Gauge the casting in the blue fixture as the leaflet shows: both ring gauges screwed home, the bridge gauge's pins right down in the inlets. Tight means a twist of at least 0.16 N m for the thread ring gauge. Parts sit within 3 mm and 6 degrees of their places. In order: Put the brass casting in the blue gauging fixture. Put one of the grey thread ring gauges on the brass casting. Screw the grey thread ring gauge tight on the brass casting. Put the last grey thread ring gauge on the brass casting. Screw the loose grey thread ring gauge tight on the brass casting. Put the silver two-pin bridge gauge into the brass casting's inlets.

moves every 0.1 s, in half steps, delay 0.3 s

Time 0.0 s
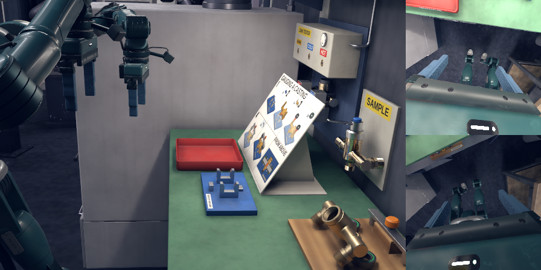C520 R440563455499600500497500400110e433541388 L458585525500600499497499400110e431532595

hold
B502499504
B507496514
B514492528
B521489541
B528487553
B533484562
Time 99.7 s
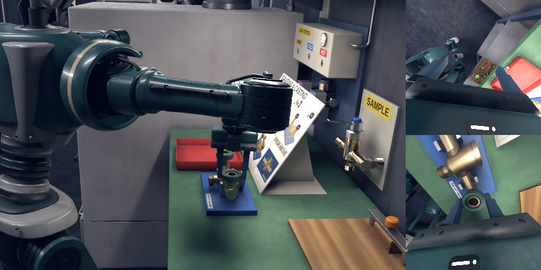C520 R521620491498600499599502488050e528551417 L435599576499600499593502537110e365550603

R500500500498612500500
R500500500498610498500
R500500500496610497500
R500500500496610499500
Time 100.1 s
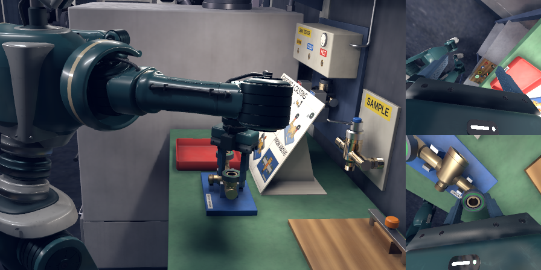C520 R521620491498600499579501439050e528550417 L435599576499600499593502537110e365550603

R500500500496610499500e501494506
R500500500496610499500
R500500500496612499500
R500500500496612499500
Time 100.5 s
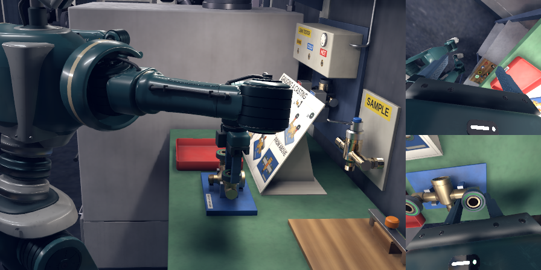C520 R521620491498600499510500400050e528551417 L435599576499600499593502537110e365550603

R500500500496610499500
R500500500496610499500
R500502500498610500500e499496504
R500502500498610500500
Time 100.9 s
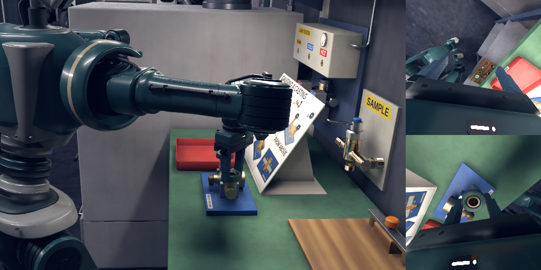C520 R521620491498600500441498419050e528551417 L435599576499600499593502537110e365550603

R500500500498612500500
R500500500498610502500
R500500500498612502500
R500500500498610500500e500496502
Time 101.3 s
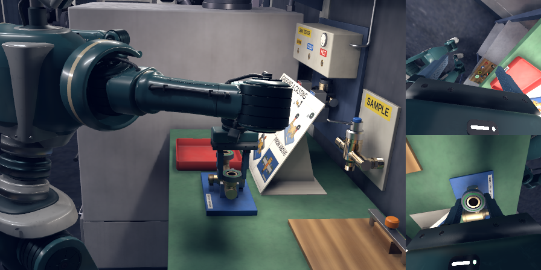C520 R521620491498600499400498498050e528551417 L434599576499600499593502537110e365550603

R500500500498612500500
R502500500498610500500
R500500500498610500500
R500500500496610499500
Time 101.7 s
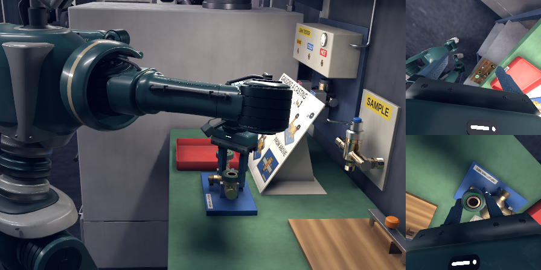C520 R521620490498600499424499564050e528551417 L435599576499600499593502537110e365550603

R500500500496610499500e501494506
R500500500496610499500
R500500500496610499500
R500500500496612499500
